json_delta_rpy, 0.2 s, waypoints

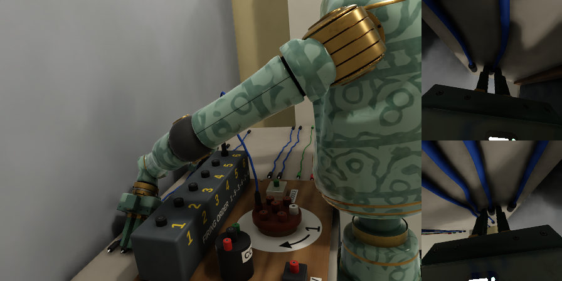R 602 -262 816, 12 -70 -70, 99 17 0, 19. L 563 295 816, 3 71 -71, -100 3 0, 14. Base. Camera 10 812 1266, 45 -84 -29, -89 -43 -14

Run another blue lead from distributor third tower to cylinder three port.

{"right": {"position": {"x": 0.9, "y": 1.2, "z": 2.7}, "rotation": {"roll": 0.7, "pitch": 0.0, "yaw": 0.4}, "grip": 0.00}, "left": {"position": {"x": 0.5, "y": 0.1, "z": 3.4}, "rotation": {"roll": -0.2, "pitch": 0.3, "yaw": 0.1}, "grip": 0.00}, "base": {"forward": 0.3, "left": 0.5, "turn_left": 0.0}}
